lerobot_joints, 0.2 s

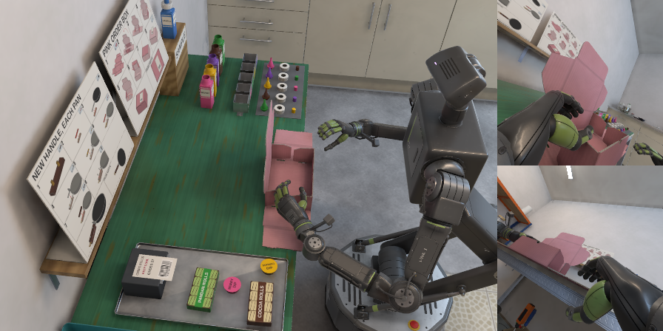R joints -29 18 21 104 142 -58 -112, 347 -259 783, 74 58 -33, 27 20 94, 63, tips 15 8 124, 21 86 126, 4 86 125, -12 87 122, -27 89 109. L joints 15 42 -27 101 141 -34 -34, 455 92 886, -6 -98 -19, -86 15 -48, 32, tips 25 -30 123, 21 -77 125, 4 -77 125, -12 -79 121, -27 -80 109. Torso joints 325. Base. Camera 495 1230 2160, 7 -69 -72, -99 -12 2
{"right_j1.pos": -29.1, "right_j2.pos": 17.6, "right_j3.pos": 20.7, "right_j4.pos": 103.8, "right_j5.pos": 142.0, "right_j6.pos": -58.4, "right_j7.pos": -111.7, "right_grip.pos": 66, "right_thumb_x.pos": 14.9, "right_thumb_y.pos": 7.7, "right_thumb_z.pos": 124.3, "right_index_x.pos": 20.7, "right_index_y.pos": 86.0, "right_index_z.pos": 125.8, "right_middle_x.pos": 4.0, "right_middle_y.pos": 86.1, "right_middle_z.pos": 124.9, "right_ring_x.pos": -12.4, "right_ring_y.pos": 86.8, "right_ring_z.pos": 121.7, "right_little_x.pos": -27.4, "right_little_y.pos": 88.8, "right_little_z.pos": 108.9, "left_j1.pos": 14.8, "left_j2.pos": 41.8, "left_j3.pos": -27.1, "left_j4.pos": 101.0, "left_j5.pos": 141.5, "left_j6.pos": -34.1, "left_j7.pos": -34.0, "left_grip.pos": 33, "left_thumb_x.pos": 25.4, "left_thumb_y.pos": -30.1, "left_thumb_z.pos": 122.9, "left_index_x.pos": 20.8, "left_index_y.pos": -77.2, "left_index_z.pos": 125.2, "left_middle_x.pos": 4.1, "left_middle_y.pos": -77.0, "left_middle_z.pos": 125.5, "left_ring_x.pos": -11.9, "left_ring_y.pos": -78.6, "left_ring_z.pos": 121.3, "left_little_x.pos": -27.5, "left_little_y.pos": -80.0, "left_little_z.pos": 109.3, "t1.pos": 324.8, "forward.pos": 0.0, "left.pos": 0.0, "turn_left.pos": 0.0}

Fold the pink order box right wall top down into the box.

{"right_j1.pos": -30.4, "right_j2.pos": 10.7, "right_j3.pos": 20.3, "right_j4.pos": 103.2, "right_j5.pos": 142.7, "right_j6.pos": -55.0, "right_j7.pos": -120.2, "right_grip.pos": 66, "right_thumb_x.pos": 15.1, "right_thumb_y.pos": 8.0, "right_thumb_z.pos": 124.3, "right_index_x.pos": 20.8, "right_index_y.pos": 85.3, "right_index_z.pos": 125.3, "right_middle_x.pos": 4.1, "right_middle_y.pos": 85.9, "right_middle_z.pos": 124.9, "right_ring_x.pos": -12.4, "right_ring_y.pos": 87.3, "right_ring_z.pos": 121.7, "right_little_x.pos": -27.5, "right_little_y.pos": 89.2, "right_little_z.pos": 109.0, "left_j1.pos": 14.0, "left_j2.pos": 40.8, "left_j3.pos": -26.9, "left_j4.pos": 100.0, "left_j5.pos": 141.4, "left_j6.pos": -34.9, "left_j7.pos": -35.6, "left_grip.pos": 47, "left_thumb_x.pos": 14.9, "left_thumb_y.pos": -17.0, "left_thumb_z.pos": 124.1, "left_index_x.pos": 20.7, "left_index_y.pos": -76.6, "left_index_z.pos": 125.2, "left_middle_x.pos": 4.2, "left_middle_y.pos": -77.0, "left_middle_z.pos": 125.5, "left_ring_x.pos": -12.8, "left_ring_y.pos": -78.2, "left_ring_z.pos": 121.3, "left_little_x.pos": -27.7, "left_little_y.pos": -80.2, "left_little_z.pos": 109.3, "t1.pos": 324.8, "forward.pos": -0.1, "left.pos": 0.1, "turn_left.pos": 0.0}
